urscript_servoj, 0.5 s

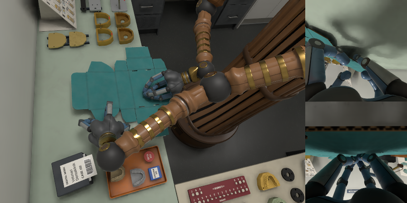R joints 53 24 -120 109 -37 -77 30, 599 42 865, 87 1 -50, 35 71 62, 0, tips 0 -1 173, 12 2 179, 0 13 180, -13 0 180. L joints -18 44 52 62 7 -103 -128, 813 150 876, 9 -65 -75, 32 74 -59, 15, tips 0 0 179, 35 0 132, 0 -34 132, -34 0 132. Torso joints 439. Base. Camera 744 397 1624, -19 -37 -91, -97 20 12
servoj([0.9208, 0.4195, -2.0896, 1.9086, -0.6378, -1.3479, 0.5264]) # right
rq_move(255) # right
set_thumb([0.000, -0.001, 0.173]) # right
set_index([0.012, 0.002, 0.179]) # right
set_middle([0.000, 0.013, 0.180]) # right
set_ring([-0.013, 0.000, 0.180]) # right
servoj([-0.3130, 0.7634, 0.9083, 1.0807, 0.1216, -1.7990, -2.2277]) # left
rq_move(235) # left
set_thumb([0.000, 0.000, 0.179]) # left
set_index([0.035, 0.000, 0.132]) # left
set_middle([0.000, -0.034, 0.132]) # left
set_ring([-0.034, 0.000, 0.132]) # left
set_torso([0.439])
set_base([0.000, 0.000, 0.0000])

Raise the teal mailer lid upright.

servoj([0.9148, 0.4165, -2.0838, 1.8836, -0.6428, -1.3318, 0.5342]) # right
set_thumb([0.000, -0.005, 0.176]) # right
set_index([-0.001, 0.002, 0.172]) # right
set_middle([0.000, 0.005, 0.176]) # right
set_ring([0.000, 0.000, 0.172]) # right
servoj([-0.3024, 0.7884, 0.8333, 1.1835, 0.1395, -1.9979, -2.2427]) # left
rq_move(236) # left
set_thumb([0.000, -0.001, 0.179]) # left
set_base([0.000, 0.000, 0.0004])
